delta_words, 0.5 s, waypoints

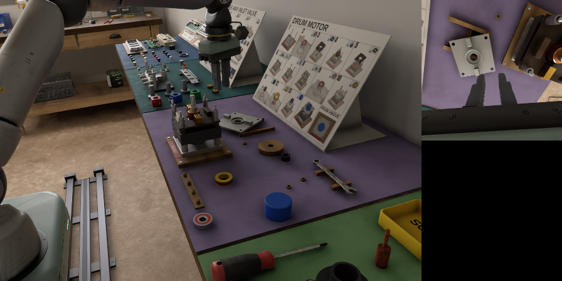R 9 300 913, -1 100 -1, -73 -1 -68, 21. Camera 442, -3 46 89, 100 7 0

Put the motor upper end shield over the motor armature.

R right 42 down 74 away 25 ccw 5 open 58
